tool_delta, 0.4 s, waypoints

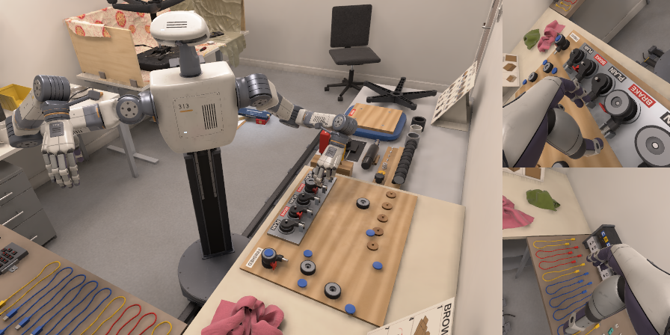R -504 543 789, 0 100 0, 25 0 -97, 96, tips 15 -12 123, 21 106 124, 4 106 125, -13 107 122, -28 104 102. L 240 861 1117, 0 100 0, 63 0 77, 61, tips 15 -9 124, 23 -85 125, 6 -84 125, -10 -40 66, -21 -39 59. Base. Camera 959, -3 58 81, 100 5 0

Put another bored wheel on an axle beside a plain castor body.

R501500500 L343540530500500500499t500499500i500501500m500500500r500500500l500500500 B500500500
